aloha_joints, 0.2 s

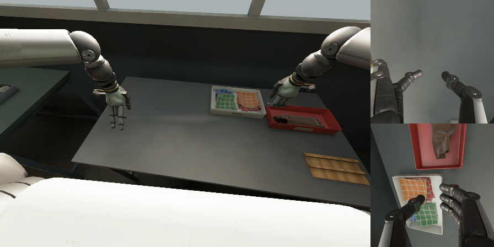R joints 116 54 -123 88 -67 7 -54, 622 -408 978, 24 -1 -97, -97 5 -24, 30, tips 0 -24 145, 23 23 147, 0 23 147, -23 23 146. L joints 123 54 -130 111 -72 13 -40, 494 334 960, 1 0 -100, 100 -4 1, 38, tips 0 29 145, 23 -95 136, 0 -27 147, -23 -102 129. Torso joints 728. Base. Head 5 56. Camera 126 6 1442, 55 5 -83, 9 -100 0
[2.145, 0.946, -2.265, 1.931, -1.249, 0.218, -0.705, 0.30, 0.000, 0.029, 0.145, 0.023, -0.095, 0.136, 0.000, -0.027, 0.147, -0.023, -0.102, 0.129, 2.018, 0.945, -2.146, 1.542, -1.171, 0.118, -0.934, 0.24, 0.000, -0.024, 0.145, 0.023, 0.023, 0.147, 0.000, 0.023, 0.147, -0.023, 0.023, 0.146, 0.728, 0.000, 0.000, 0.000, 0.086, 0.978]

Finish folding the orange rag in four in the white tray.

[2.160, 0.962, -2.262, 1.955, -1.264, 0.220, -0.699, 0.47, 0.000, 0.041, 0.145, 0.023, -0.100, 0.132, 0.000, -0.039, 0.147, -0.023, -0.103, 0.129, 2.039, 0.973, -2.138, 1.618, -1.216, 0.111, -0.897, 0.41, 0.000, -0.036, 0.145, 0.023, 0.035, 0.147, 0.000, 0.035, 0.147, -0.023, 0.035, 0.146, 0.729, 0.000, 0.000, 0.000, 0.086, 0.978]
